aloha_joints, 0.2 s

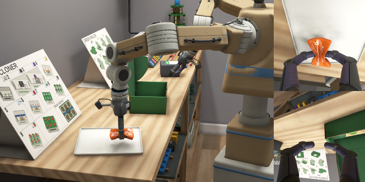R joints 113 4 -120 118 -69 -23 117, 432 -130 909, 55 -4 -84, 8 100 0, 24, tips 0 -20 130, 0 20 130. L joints 105 63 -123 91 -70 7 -121, 360 480 836, -3 -2 -100, 53 -85 0, 18, tips 0 17 130, 0 -17 132. Torso joints 476. Base. Camera -320 1594 1409, 46 -84 -29, -88 -48 0
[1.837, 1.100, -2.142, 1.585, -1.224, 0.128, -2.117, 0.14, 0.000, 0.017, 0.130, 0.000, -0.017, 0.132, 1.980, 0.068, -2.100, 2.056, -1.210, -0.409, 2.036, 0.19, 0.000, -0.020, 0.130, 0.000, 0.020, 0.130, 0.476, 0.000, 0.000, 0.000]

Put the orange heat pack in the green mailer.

[1.839, 1.099, -2.141, 1.589, -1.228, 0.128, -2.113, 0.03, 0.000, 0.015, 0.129, 0.000, -0.013, 0.130, 1.980, 0.068, -2.100, 2.057, -1.211, -0.409, 2.037, 0.19, 0.000, -0.020, 0.130, 0.000, 0.020, 0.130, 0.476, 0.000, 0.000, 0.000]
